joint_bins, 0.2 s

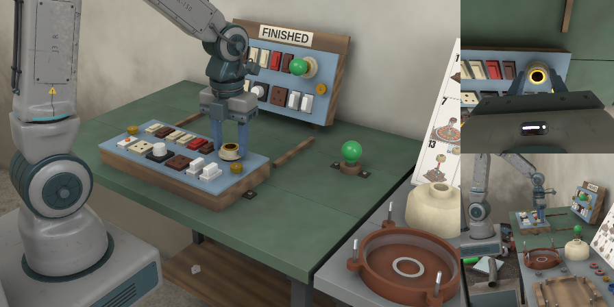R joints 16 6 -1 126 0 47 -24, 408 -105 70, 0 0 -100, 12 -99 0, 51. Torso joints 398. Camera -324 -735 565, 67 58 -47, 64 -77 -4

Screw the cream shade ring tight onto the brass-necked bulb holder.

134 128 134 128 127 128 43 118 128
